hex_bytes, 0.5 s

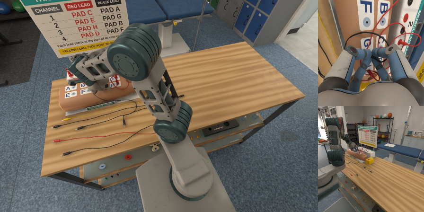R -302 581 532, -16 85 50, 50 -37 79, 7, tips 0 -10 155, 16 0 156, 0 15 156, -10 0 155. Base. Head -18 56. Camera 1526, 0 83 56, 100 0 0

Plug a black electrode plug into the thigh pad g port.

7E07E086D800800800FFF80083E7D47AB8007B68007AA7B684E8007B6800800800800800
